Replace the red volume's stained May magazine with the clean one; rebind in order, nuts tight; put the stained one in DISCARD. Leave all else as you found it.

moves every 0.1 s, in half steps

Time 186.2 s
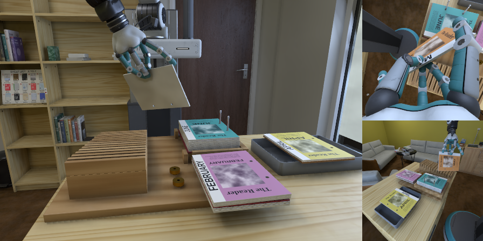C516 R473513439544585529457548423002t500491646i590471645m506507646r495507647l400467640e457383488

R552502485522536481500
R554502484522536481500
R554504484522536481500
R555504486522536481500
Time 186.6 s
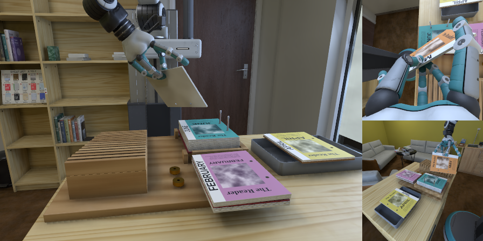C516 R486514435562573528447566447002t500491647i590471645m506507646r495507647l400467640e456388481

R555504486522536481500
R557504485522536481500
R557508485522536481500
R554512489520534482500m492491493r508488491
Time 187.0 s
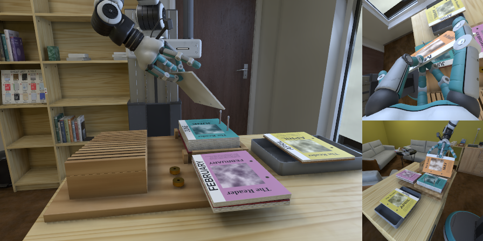C516 R498515432576561522445579471002t500491647i590471645m506507646r495507647l400467640e457393475

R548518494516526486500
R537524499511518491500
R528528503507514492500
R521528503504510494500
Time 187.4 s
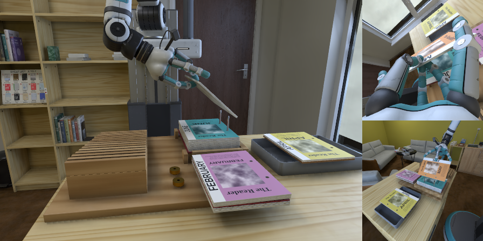C516 R509520430585551513450586491002t500491647i590471645m506507646r495506647l400467640e459398470

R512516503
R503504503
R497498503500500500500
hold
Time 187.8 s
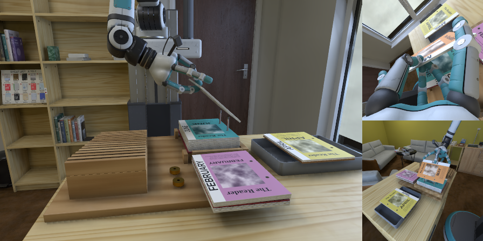C516 R511523430586550512451587493002t500490647i590471645m506507646r495506647l400467640e460400468

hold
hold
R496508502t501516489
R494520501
